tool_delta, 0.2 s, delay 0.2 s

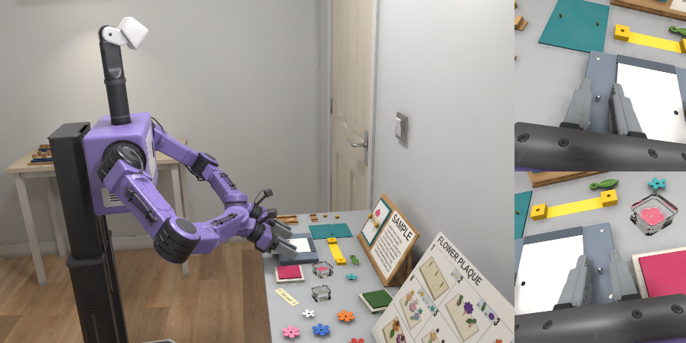R 77 714 1296, 82 57 3, 4 -1 -100, 26. L 69 713 1436, 82 58 5, 6 0 -100, 25. Base. Camera 750, -2 32 95, 100 5 0

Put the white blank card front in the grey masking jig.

R510503488501500500501 L510496488499500500501 B500500500
